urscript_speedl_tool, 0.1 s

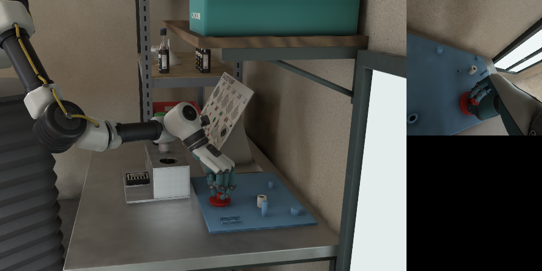R 46 478 1057, 0 100 0, 90 0 -44, 10, tips 14 32 125, 24 57 126, 6 58 126, -10 40 66, -22 39 59. Base. Camera 517, 0 29 96, 100 0 0

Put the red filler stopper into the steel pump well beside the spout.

speedl(in_tool([0.000, 0.000, 0.000, 0.00, 0.00, 0.00]), a=5)
rq_move(255)
set_thumb([0.009, 0.066, -0.022])
set_index([0.003, -0.017, -0.004])
set_middle([0.000, -0.012, -0.006])
set_ring([0.000, 0.000, -0.020])
set_little([0.008, 0.011, -0.019])
set_base([0.000, 0.000, 0.00])
